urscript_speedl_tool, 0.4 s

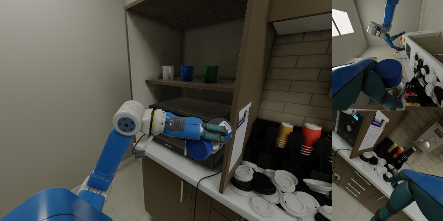R 320 279 120, 0 100 0, 67 0 74, 96, tips 15 -12 123, 21 106 124, 4 106 125. L 119 190 341, 73 50 47, -68 39 62, 71, tips 16 -1 125, 21 -87 126, 5 -86 125. Base. Head 42 17. Camera 542, 0 30 95, 100 0 0

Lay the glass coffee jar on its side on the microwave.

speedl(in_tool([0.000, 0.000, 0.000, 0.00, 0.00, 0.00]), a=5) # right
rq_move(0) # right
set_thumb([0.000, 0.000, 0.000]) # right
set_index([0.000, 0.000, 0.000]) # right
set_middle([0.000, 0.000, 0.000]) # right
speedl(in_tool([0.000, 0.000, 0.000, 0.00, 0.00, 0.00]), a=5) # left
rq_move(108) # left
set_thumb([0.000, 0.000, 0.000]) # left
set_index([0.000, 0.000, 0.000]) # left
set_middle([0.000, 0.000, 0.000]) # left
set_base([-0.011, 0.136, 0.009])
set_head([0.00, 0.00])
